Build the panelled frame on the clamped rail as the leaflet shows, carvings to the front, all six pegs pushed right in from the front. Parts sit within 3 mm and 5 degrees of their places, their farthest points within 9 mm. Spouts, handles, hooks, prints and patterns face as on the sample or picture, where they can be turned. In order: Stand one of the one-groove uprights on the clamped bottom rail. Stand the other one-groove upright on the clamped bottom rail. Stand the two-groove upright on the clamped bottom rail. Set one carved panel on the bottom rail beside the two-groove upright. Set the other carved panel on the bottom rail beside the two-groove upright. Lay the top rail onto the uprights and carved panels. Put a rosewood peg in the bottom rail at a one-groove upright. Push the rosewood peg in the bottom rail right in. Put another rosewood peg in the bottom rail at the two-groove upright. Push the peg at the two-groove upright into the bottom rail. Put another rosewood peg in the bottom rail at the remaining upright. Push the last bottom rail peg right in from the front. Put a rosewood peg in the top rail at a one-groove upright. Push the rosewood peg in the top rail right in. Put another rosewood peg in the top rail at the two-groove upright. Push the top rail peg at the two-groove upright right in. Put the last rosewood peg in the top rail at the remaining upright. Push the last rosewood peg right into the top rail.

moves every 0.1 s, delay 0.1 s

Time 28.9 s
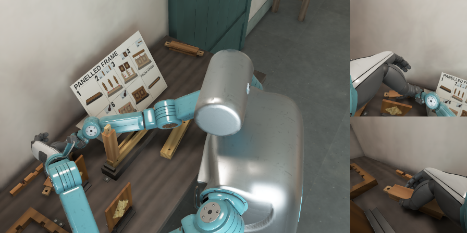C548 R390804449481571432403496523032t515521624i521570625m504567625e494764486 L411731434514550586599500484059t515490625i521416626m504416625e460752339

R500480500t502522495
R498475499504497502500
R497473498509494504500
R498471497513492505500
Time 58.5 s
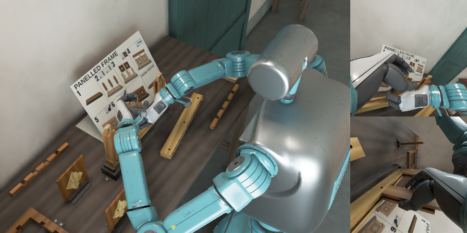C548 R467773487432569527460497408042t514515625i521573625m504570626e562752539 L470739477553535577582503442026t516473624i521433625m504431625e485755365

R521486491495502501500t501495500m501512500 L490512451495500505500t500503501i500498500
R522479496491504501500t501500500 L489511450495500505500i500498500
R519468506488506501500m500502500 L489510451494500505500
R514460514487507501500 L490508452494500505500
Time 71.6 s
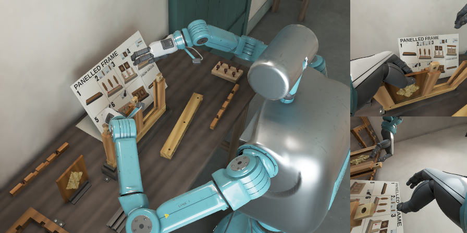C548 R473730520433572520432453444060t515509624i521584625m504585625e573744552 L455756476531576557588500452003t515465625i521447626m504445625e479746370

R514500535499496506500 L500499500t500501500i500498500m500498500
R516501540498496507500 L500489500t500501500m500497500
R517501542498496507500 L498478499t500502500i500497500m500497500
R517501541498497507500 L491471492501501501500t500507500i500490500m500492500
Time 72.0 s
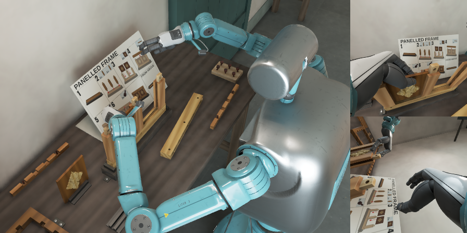C548 R479730535426566515440446441060t515509624i521584625m504585625e586746558 L455753476530577557588500453008t515467625i520445626m504443626e479745370

R515500537498497506500 L482471483502503501500t500510500i500485500m500488500
R511500528499498505500 L470475473503504501500t500507500i500489500
R507500519499498503500 L463481468503504502500
R503501510 L459490464502503502500
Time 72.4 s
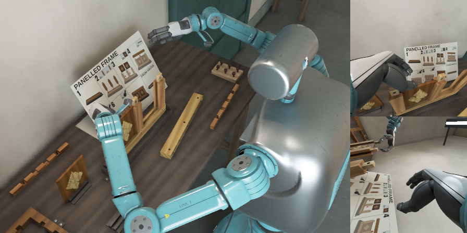C548 R485730549421560511447440440060t515509624i521584625m504585625e597748561 L445742467532575558586503449029t515475625i521431626m504431625e478740368

L459498462502503501500
R500501500500500500500 L461509461502503501500
L464518461502502501500
L466525463501502501500
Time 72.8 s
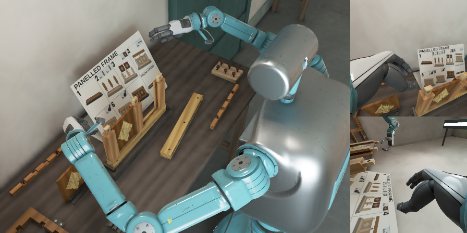C548 R485730550420559510448439440060t515509624i521584625m504585625e598748561 L429742452533574559583506445030t515476625i521431626m504430626e479739363

L468529465501502501500
L471533468501502502500
L476534471501502502500
L485530482
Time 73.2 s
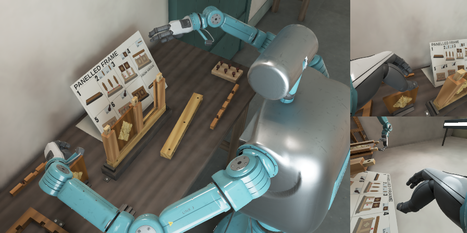C548 R485730550420559510448439440060t515509624i521584625m504585625e598748561 L415755437534573559582509443030t515476625i521431626m504430626e480742363

L493524493
L498514498500500501500
hold
hold
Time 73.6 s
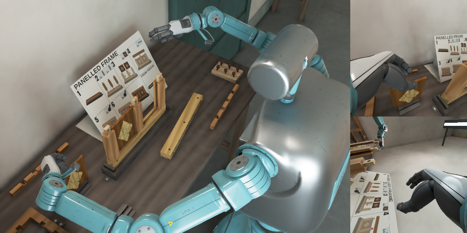C548 R485730550420559510448439440060t515509624i521584625m504585625e598748561 L412763434534573560581510442030t515476625i521431626m504430626e481745365

hold
R500500500 L501506503500500499500t500494500i501505500m500503500
L502513504i501506500m500506500
L502518504499500499500
L501518502t500495499i500504499m500502499
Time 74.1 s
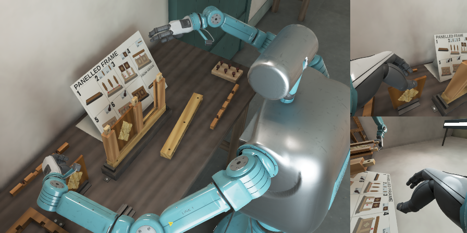C548 R485730550420559510448439440060t515509624i521584625m504585625e598748561 L413766435534573560581509442023t515472625i521435626m504433626e481746365

L501516501t501489497i499507498m500503499e501503500
L501514501t500495500i500506500m500505500e500502499
L500508500
L500503500t500499501i500503500m500504500
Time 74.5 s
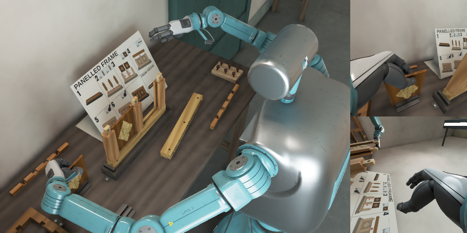C548 R485730550420559510448439440060t515509624i521584625m504585625e598748561 L413773435534573559581508442009t516463623i521441625m504438625e482748365

Lt500496500i500506500m500505500
Lt500499500i500504500m500505500
Li500500499m500505500
Lm500505500
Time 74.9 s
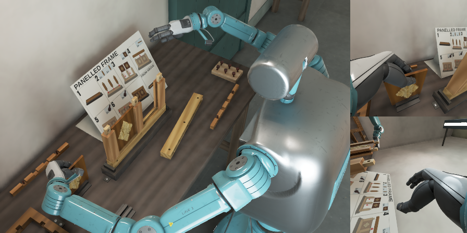C548 R485730550420559510448439440060t515509624i521584625m504585625e598748562 L413773435534573559581508442005t515464625i522444626m504444625e482748365

Lt501492497i499506498m500501499
Lt501484495i499511497m501503498
Lt502478492i499515495m501505496
Lt502478492m501506497
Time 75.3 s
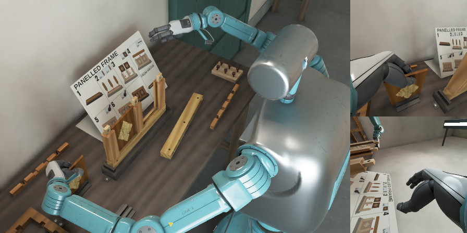C548 R485730550420559510448439440060t515509624i521584625m504585625e598748562 L413773435534573559581508442004t515464625i521446625m504445625e482748365

hold
Li498514494
R500500501 L500498500
R497498505499503499500e500495502 L500490500
R494496511498505498500e498492503 L500479501
R492494518497508497500 L502469503500501500500
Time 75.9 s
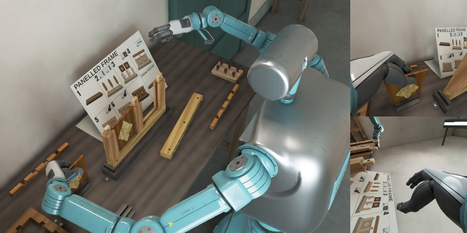C548 R485730551421560510446439441060t515509624i521584625m504585625e598747562 L413772435534573559581508442002t515463625i521446626m505446625e481748365

R489493523496511496500 L504463508
R488492525495512496500 L510461519
R489493523495511496500 L516462529
R492494518497509497500 L521466537500501499500
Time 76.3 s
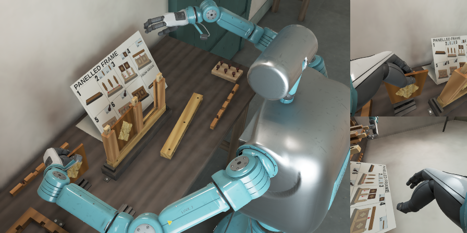C548 R481727560426565518436439453060t515509624i521584625m504585625e594743563 L415758439535573559581508442002t515463624i521446626m505445625e480743365

R494496513498507498500 L523470541
R497498507 L524474542
L524475542
L525475543
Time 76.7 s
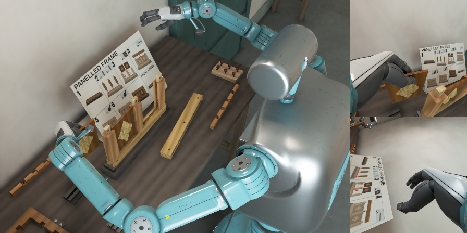C548 R478726566430568522429440462060t515509624i521584625m504585625e591741562 L425745456536573558580507441002t515463624i521446626m505445625e477740369

L525475543500501500500e492489522
L524475543
L523474542
L524474541500500499500t504480492i499515494
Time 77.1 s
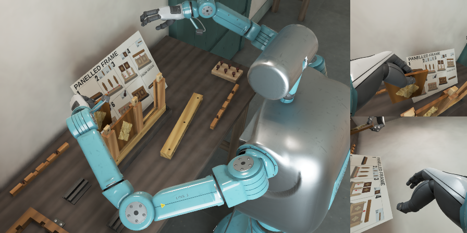C548 R478725567430568522430440462060t515509624i521584625m504585625e591740562 L436734474536573558580507440002t515463624i521446626m505445625e474736379

L524472541
L523471541
L523470540500500500500
L523470540
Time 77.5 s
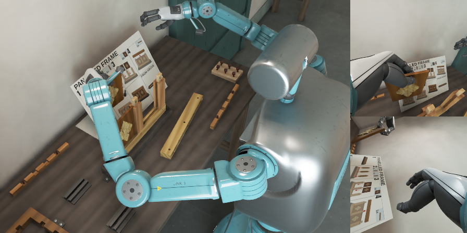C548 R478725567430568522430440462060t515509624i521584625m504585625e591740562 L446723491537573558580506440002t515463625i523447626m505445625e472731393

L522470540
L521472538500501500500
L520474535
L516479528500500500500
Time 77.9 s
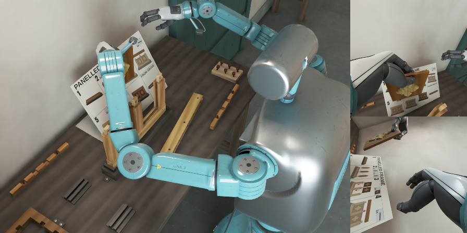C548 R478725567430568522430440462060t515509624i521584625m504585625e591740562 L456710508538573557579506440002t515463625i523447626m505445625e473721409

L511486520
L506493510
hold
hold
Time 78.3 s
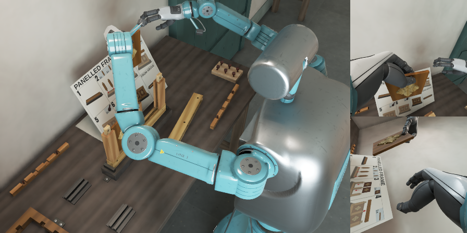C548 R478725567430568522430440462060t515509624i521584625m504585625e591740562 L461704517538573557579506439002t515463625i523447626m505445625e476715418

hold
B499501500
B492506500
B480513501
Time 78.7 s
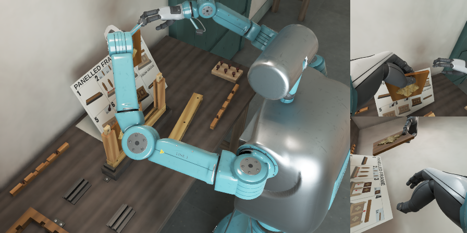C548 R478726566430568522430440462060t515509624i521584625m504585625e591740562 L461704517538573557580506440002t515463625i523447626m505445625e476716418

L501498496500500500500t505479493 B468520502
B461524502
B463524501
B473518501
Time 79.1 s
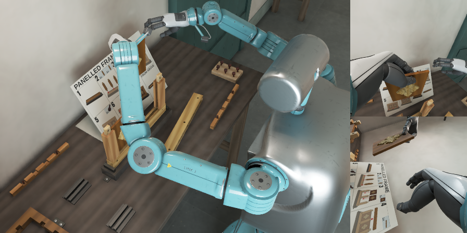C548 R484725553430568522430440462060t515509624i521584625m504585625e596740549 L467704503538573557580505440003t516463625i523447626m505445625e482715404

B487509500
hold
L499501504
hold
